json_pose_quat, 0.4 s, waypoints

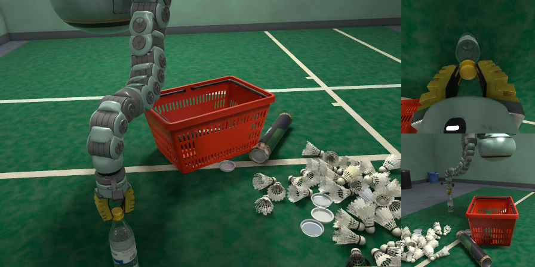R 427 -330 223, 0 -1 -100, -26 -97 1, 27. Camera 1049 -671 783, -61 64 -46, 74 68 -3
{"arm": {"position": [0.427, -0.330, 0.223], "rotation": [0.006, 0.991, -0.131, 0.000], "gripper": 0.027}}

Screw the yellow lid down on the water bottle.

{"arm": {"position": [0.423, -0.326, 0.214], "rotation": [0.005, 0.991, -0.135, -0.003], "gripper": 0.001}}
